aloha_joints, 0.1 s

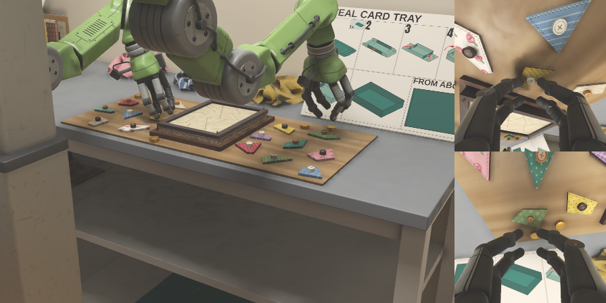R joints 5 9 29 73 143 112 56, 622 -249 68, 34 -4 -94, 13 99 0, 21, tips 18 -18 147, 18 18 147, -18 18 147, -18 -18 147. L joints 4 -11 38 83 155 124 -13, 499 147 33, 17 -30 -94, 87 50 0, 20, tips 18 18 147, 18 -18 147, -18 -18 147, -18 18 147. Torso joints 735. Base. Camera -603 -762 476, 78 51 -37, 55 -84 0
[0.064, -0.194, 0.658, 1.451, 2.700, 2.172, -0.223, 0.16, 0.018, 0.018, 0.147, 0.018, -0.018, 0.147, -0.018, -0.018, 0.147, -0.018, 0.018, 0.147, 0.087, 0.164, 0.509, 1.278, 2.488, 1.957, 0.971, 0.17, 0.018, -0.018, 0.147, 0.018, 0.018, 0.147, -0.018, 0.018, 0.147, -0.018, -0.018, 0.147, 0.735, 0.000, 0.000, 0.000]

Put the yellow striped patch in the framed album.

[0.066, -0.193, 0.656, 1.449, 2.703, 2.168, -0.222, 0.09, 0.018, 0.013, 0.147, 0.018, -0.013, 0.147, -0.018, -0.013, 0.147, -0.018, 0.013, 0.147, 0.088, 0.165, 0.508, 1.278, 2.489, 1.957, 0.971, 0.17, 0.018, -0.018, 0.147, 0.018, 0.018, 0.147, -0.018, 0.018, 0.147, -0.018, -0.018, 0.147, 0.734, 0.000, 0.000, 0.000]
